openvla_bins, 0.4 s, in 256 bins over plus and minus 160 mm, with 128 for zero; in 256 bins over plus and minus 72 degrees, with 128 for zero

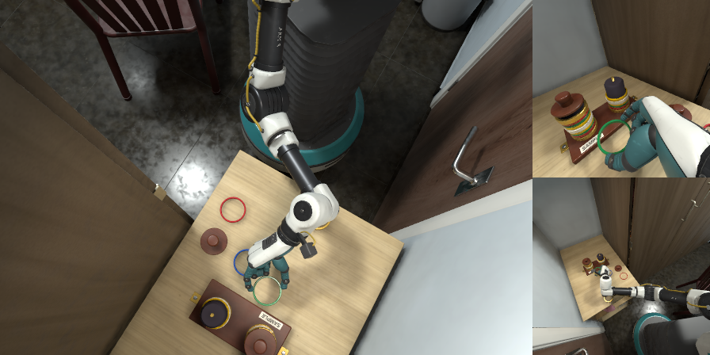R 1 253 970, 4 87 50, -100 7 -3, 42, tips 15 7 125, 15 85 126, 6 44 67, -10 41 59, -22 40 54. Base. Camera 1080, 1 -25 -97

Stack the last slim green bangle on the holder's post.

81 136 81 128 128 129 71 129 128 128 128 128 128 128 129 127 128 128 128 128 128 128 128 128 128
